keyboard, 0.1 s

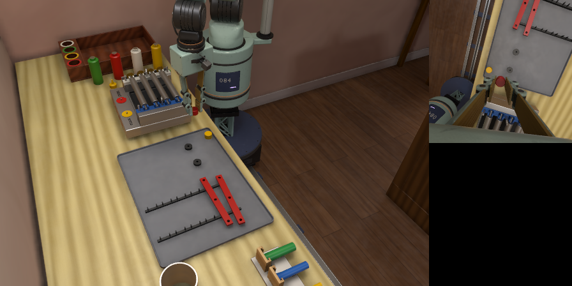R -71 805 1055, 0 100 -1, -82 0 -57, 28. Base. Camera 980, 0 68 73, 100 0 0

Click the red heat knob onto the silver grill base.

> a20 r4 w13 q2 x28
